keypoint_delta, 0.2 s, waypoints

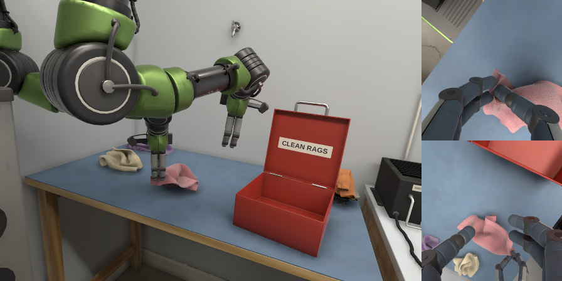R 67 176 730, -9 94 31, -5 31 -95, 44, tips 0 -31 146, 12 30 147, -12 30 147. L -140 312 729, 2 100 4, -24 -3 97, 0, tips 0 11 145, 12 -2 147, -12 -4 147. Base. Camera 397, 2 25 97, 100 -7 0

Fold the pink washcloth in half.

R500500500500499504500501496t500501500i500500500m500500500 L490520487494502491496500491t500475486i500520489m500520489 B500500500
